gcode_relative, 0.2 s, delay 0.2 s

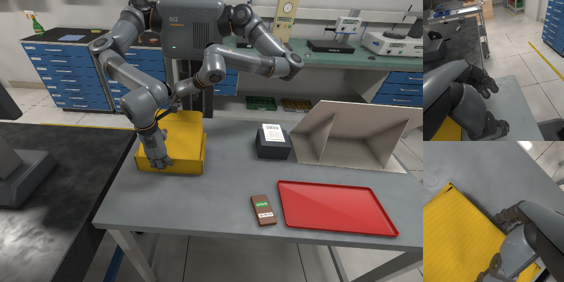R 587 -28 103, -70 -1 -72, 71 16 -69, 96, tips 17 -13 122, 29 106 124, 6 107 125, -18 107 121. L 349 8 169, -46 -7 -88, -15 99 0, 50, tips 17 -13 123, 27 -79 125, 6 -80 125, -16 -81 122. Base. Camera 1075 154 584, -75 -3 -66, -7 100 3

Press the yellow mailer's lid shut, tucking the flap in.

T2 G91 G1 X2.7 Y1.0 Z-16.5 A0.8 B-5.0 C0.2 S50.7
